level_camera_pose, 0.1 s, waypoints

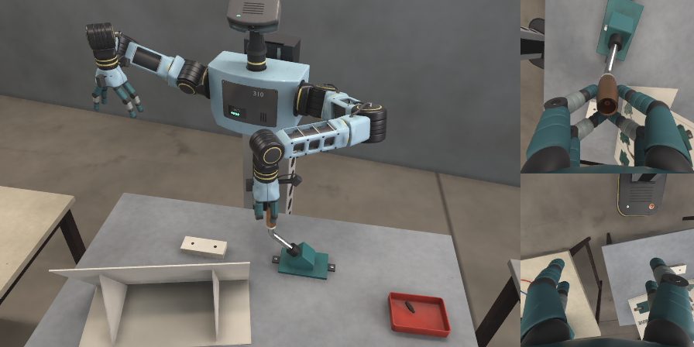R -427 645 1102, 0 100 0, 94 0 -35, 112, tips 19 -66 131, 19 66 131, -19 66 131, -19 -66 131. L 20 783 783, -1 100 0, 11 0 -99, 20, tips 19 18 130, 19 -18 131, -19 -6 127, -19 6 127. Base. Camera 972, 1 63 77, 100 -1 0
R393661526500600500594500465112t500500500i500500500m500500500r500500500 L505696446499600500511500401020t500500500i500500500m500500500r500500500 B500500500

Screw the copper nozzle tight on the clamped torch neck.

L505696448500600500468500405005t500488496i499521492m500506497r500494497
